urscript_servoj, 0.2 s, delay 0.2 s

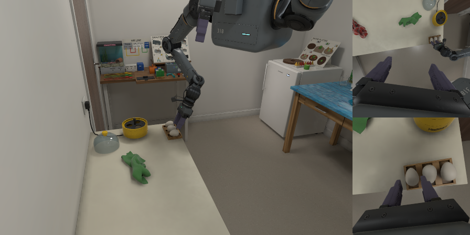R joints -5 57 -91 110 53 -51 -110, 148 -302 84, 42 -16 -89, -37 -93 0, 47. L joints 129 33 -89 129 -70 36 -25, 320 42 643, 1 -23 -97, -68 -71 16, 94. Torso joints 767. Base. Camera 927 675 760, -55 -70 -45, -78 62 -1
servoj([-0.0851, 0.9939, -1.5819, 1.9188, 0.9212, -0.8941, -1.9246]) # right
rq_move(127) # right
servoj([2.2467, 0.5714, -1.5484, 2.2456, -1.2178, 0.6223, -0.4379]) # left
rq_move(0) # left
set_torso([0.767])
set_base([0.000, 0.000, 0.0000])

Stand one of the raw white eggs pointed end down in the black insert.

servoj([-0.0822, 0.9778, -1.5680, 1.8778, 0.8781, -0.8885, -1.8796]) # right
set_base([0.000, 0.000, -0.0001])
